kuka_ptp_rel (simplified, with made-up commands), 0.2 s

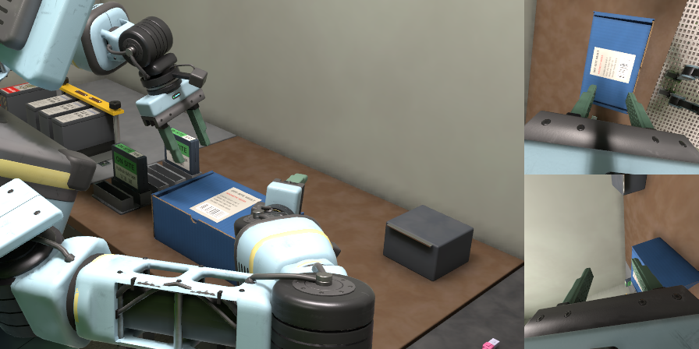R joints 133 67 -118 133 -8 -32 13, 543 -182 186, 83 53 -19, -19 -6 -98, 70. L joints 134 32 -90 105 -85 78 -14, 522 75 203, 26 -22 -94, -97 -7 -25, 54. Torso joints 397. Base. Camera -198 -926 733, 60 67 -43, 75 -66 2

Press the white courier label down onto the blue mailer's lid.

R: PTP_REL {A1 0.37, A2 0.04, A3 -0.04, A4 0.06, A5 0.34, A6 0.04, A7 -0.17}
L: PTP_REL {A1 1.67, A2 2.14, A3 0.63, A4 0.19, A5 1.99, A6 1.32, A7 -1.83}
L: GRIP(70.0)
SET_torso({t1 -1.2})
